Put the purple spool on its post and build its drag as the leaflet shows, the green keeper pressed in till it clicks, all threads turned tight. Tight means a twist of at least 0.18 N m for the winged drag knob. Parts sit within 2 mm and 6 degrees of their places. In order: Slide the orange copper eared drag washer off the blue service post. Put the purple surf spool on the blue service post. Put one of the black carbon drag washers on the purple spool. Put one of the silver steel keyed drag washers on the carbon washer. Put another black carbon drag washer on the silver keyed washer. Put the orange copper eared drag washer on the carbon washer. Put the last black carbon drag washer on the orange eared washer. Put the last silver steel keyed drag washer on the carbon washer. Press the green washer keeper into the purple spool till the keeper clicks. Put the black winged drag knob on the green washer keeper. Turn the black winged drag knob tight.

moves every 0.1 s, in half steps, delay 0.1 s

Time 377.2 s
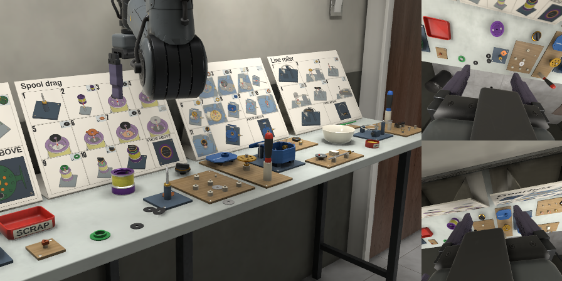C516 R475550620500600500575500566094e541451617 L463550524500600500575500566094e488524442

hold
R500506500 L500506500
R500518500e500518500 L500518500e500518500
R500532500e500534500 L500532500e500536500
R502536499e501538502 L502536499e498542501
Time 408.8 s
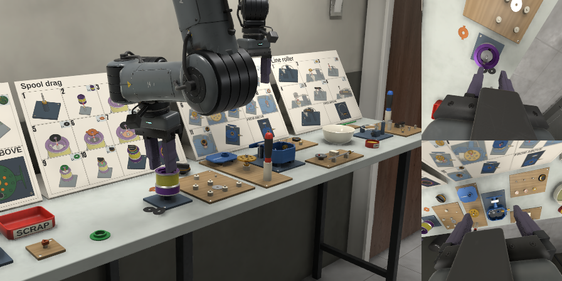C516 R534558615500600500575500566094e599456621 L476591516511599509578497438036e506528440

L494516468519566497500e543486510
L495530470519560497500e517492498
L496554483511536498500e461500449
L496570493506512500500e420504421
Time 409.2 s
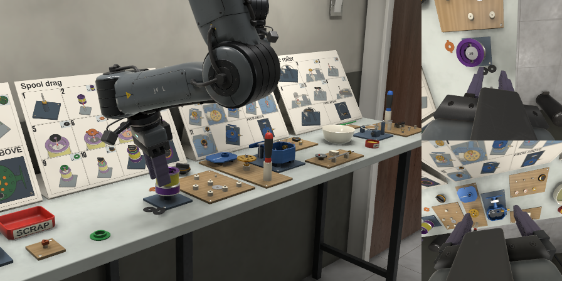C516 R534558615500600500575500566094e599456621 L475596510520597516543506410036e514526442

L498562494501502502500e430502439
L500544497
L501522502
hold
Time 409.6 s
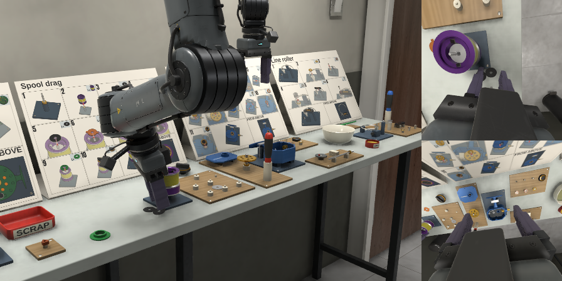C516 R534558615500600500575500566094e599456621 L475608509520597516541507409036e501526430

hold
L500500500
L501502502498498501500
L503506503497486503500
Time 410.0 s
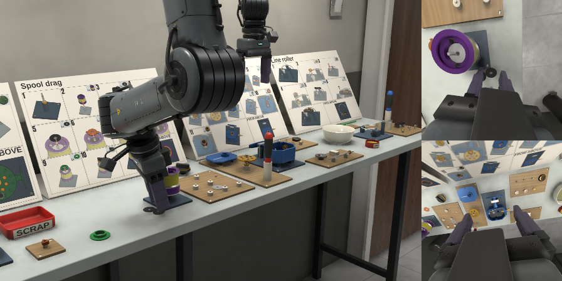C516 R534558615500600500575500566094e599456621 L475609509519597516541507409036e500526429

L504512505497476503500
L504514505497476503500
L503512503500484503500
L501510502
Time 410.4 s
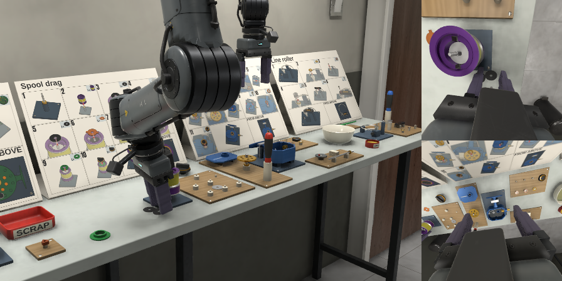C516 R534558615500600500575500566094e599456621 L476611510515597517554506416036e499526426

L501508502500498500500
L501504502
hold
L501502502500500500488
hold
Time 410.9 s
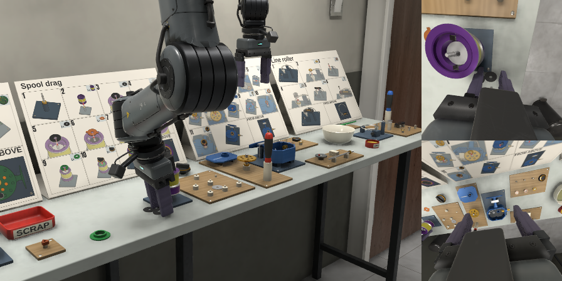C516 R533558615500600500575500566094e599456621 L476612510514597517556506417036e498525425

hold
hold
L502502499
hold
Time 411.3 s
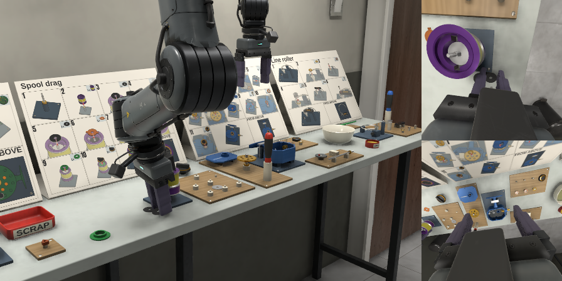C516 R533558615500600500575500566094e599456621 L476612511514597517556506417026e498525425

hold
L500482497
L500458497
L500426500e558492515
L500404506498500501500e580490537
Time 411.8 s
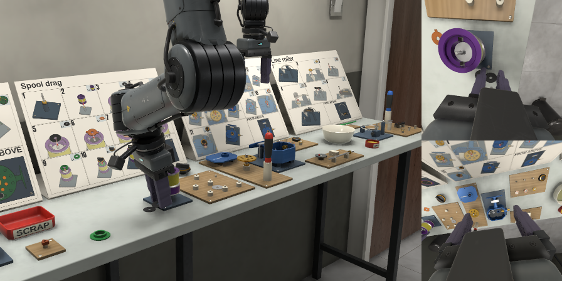C516 R534558615500600500575500566094e599456621 L476606510514597517556506417026e501525425

L506410532489500509500e528504532
L513432558479500516500e451526526
L515464569478500517500e409538539
L518494569482500516500
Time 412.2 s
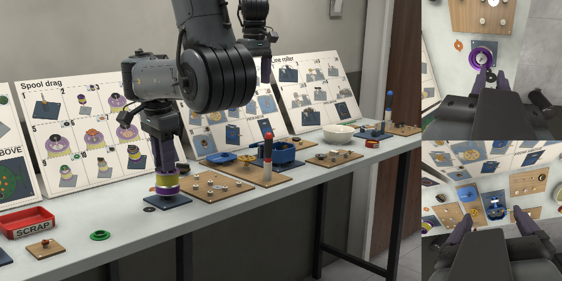C516 R534558615500600500575500566094e599456621 L478588519506600508556503417026e505526431

L512514548488500511500
L506518522
L502512506
hold
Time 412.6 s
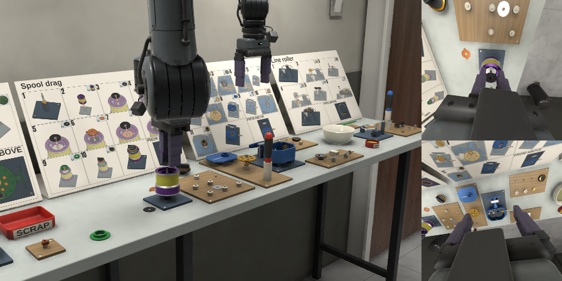C516 R534558615500600500575500566094e599456621 L480591527500600500556500417026e489531440

L501500502500500500500
hold
L500500500
hold
L500504500
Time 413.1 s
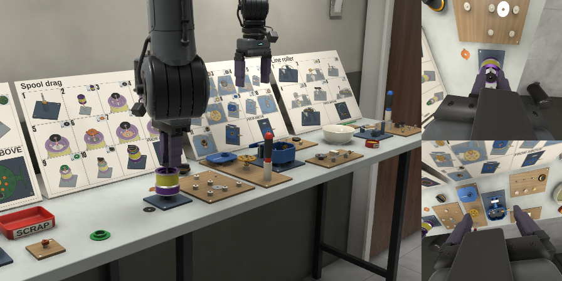C516 R534558615500600500575500566094e599456621 L480591527500600500556500417026e489531440

L499510498
L497514500
L500512500500500500509
L500508500
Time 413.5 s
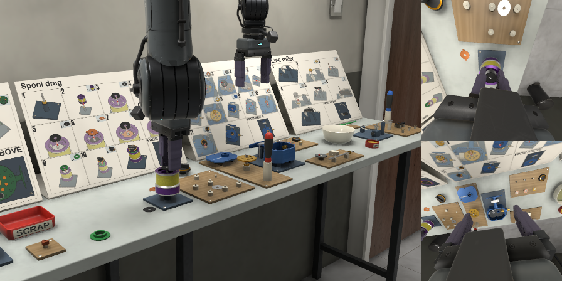C516 R534558615500600500575500566094e599456621 L480593527500600500556500417026e488531440

hold
L500500500
hold
hold
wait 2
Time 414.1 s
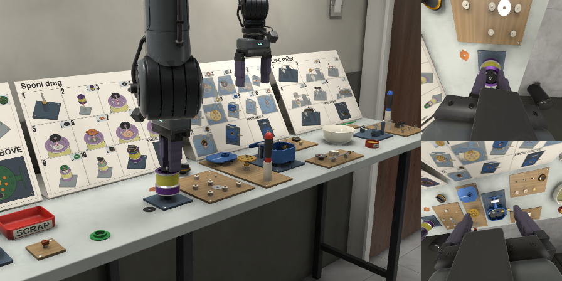C516 R534558615500600500575500566094e599456621 L480594527500600500556500417026e487531440

hold
hold
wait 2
L495484504500502500500
L491472514
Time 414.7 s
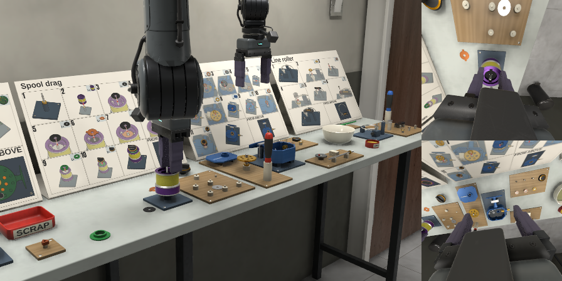C516 R534558615500600500575500566094e599456621 L480594527500600500556500417035e487531440

L476480542500506500500
L456498568500510500500
L449522576500512500500
L459546565500512500500
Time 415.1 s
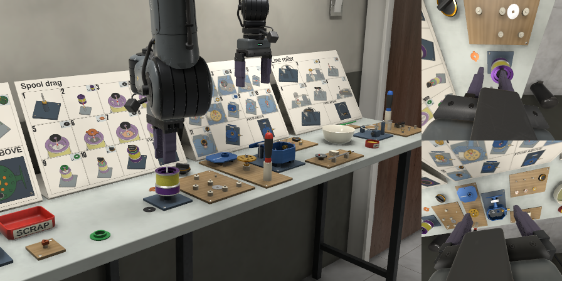C516 R534558615500600500575500566094e599456621 L474591536500600500552500414035e489533450

L475568538500510500500
L488576516500506500500
L496564501
L499544498
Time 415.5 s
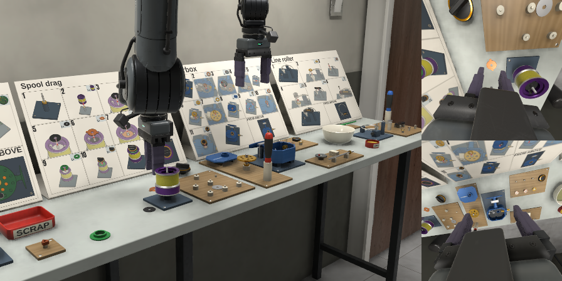C516 R534558615500600500575500566094e599456621 L468604546500600499545499411035e478533460

L502522499
L500506500
hold
hold
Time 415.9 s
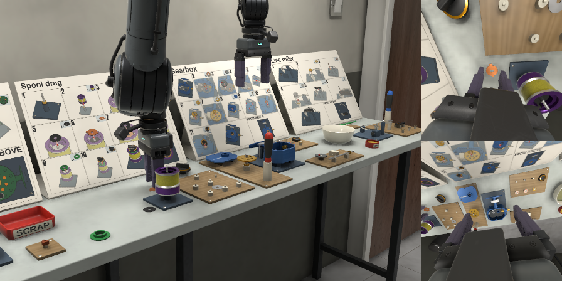C516 R534558615500600500575500566094e599456621 L468610546500600500545500411035e474533461

L502500499500472500500
L502500499500442500500
L503502500500430500500
L501500502500426500500
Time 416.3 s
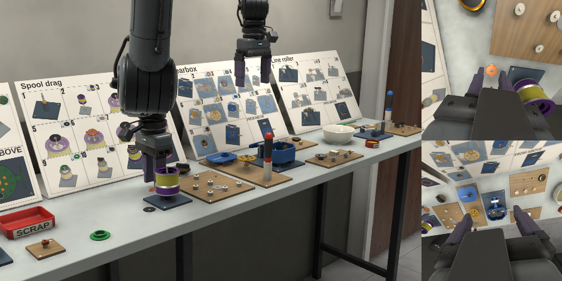C516 R534558615500600500575500566094e599456621 L468610545500600500569499427035e476533460

L500498500500424500500
L500500500501424502500
L500500500501424502500
L500500500500424500500
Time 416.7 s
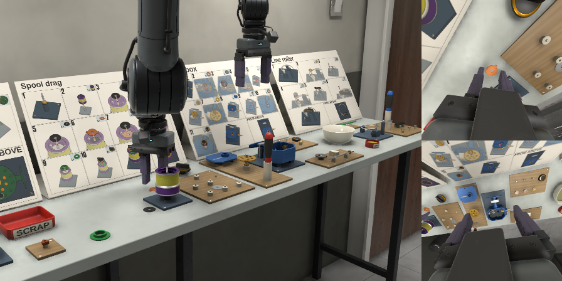C516 R534558615500600500575500566094e599456621 L468610545500600500597500477035e480533459

L500500500500428500500
L500500500498436501500
L500500500498462501500
hold
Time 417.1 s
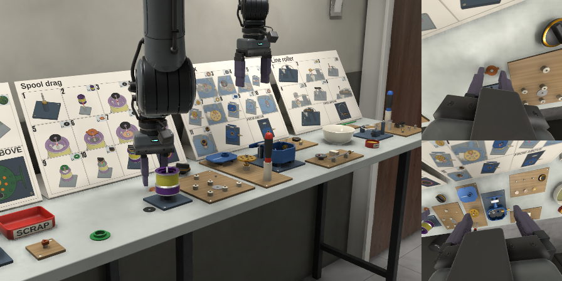C516 R534558615500600500575500566094e599456621 L468610545500600500596500528035e484533459

L500500500
hold
L500502500500504500500
L500504500500524500500
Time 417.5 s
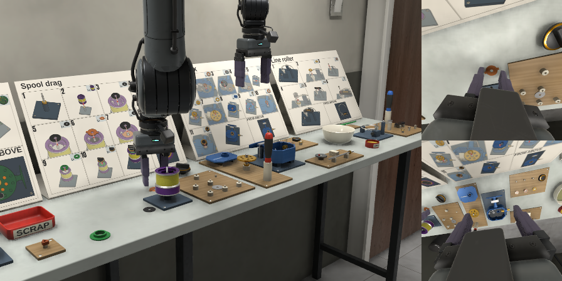C516 R534558615500600500575500566094e599456621 L468610545500600500596500529035e484533459

L500508500500544500500
L499512498502552499500
L499514498502550499500
L500512500500532500500
